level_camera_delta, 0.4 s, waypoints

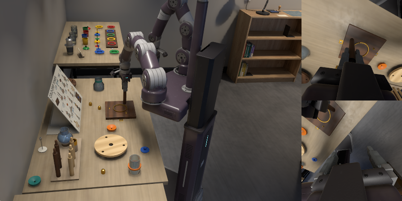R 59 811 1713, 0 100 0, 46 0 89, 94. L -122 964 1714, 0 100 0, 34 0 -94, 21. Base. Camera 1103, 3 52 85, 100 -6 0

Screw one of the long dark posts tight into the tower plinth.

R501500500 L501500501500605501479 B500500500
